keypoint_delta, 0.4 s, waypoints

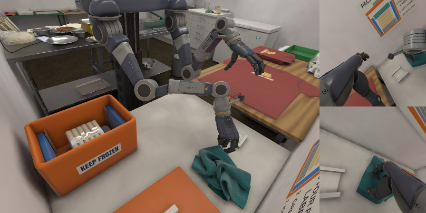R 302 537 432, 0 100 0, 31 0 -95, 34, tips 15 22 124, 24 72 125, 6 72 125, -10 40 66, -21 39 60. L 383 314 662, 15 96 -25, -48 29 82, 96, tips 15 32 110, 21 -126 111, 3 -126 112, -13 -126 108, -30 -122 88. Base. Camera 597, 3 62 78, 100 -5 0

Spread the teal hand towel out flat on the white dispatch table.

R498542501503501496499500504t500501500m500499500r500500499l500500500 L500500500t500500500i500499500m500500500r500500500l500500499 B500500500
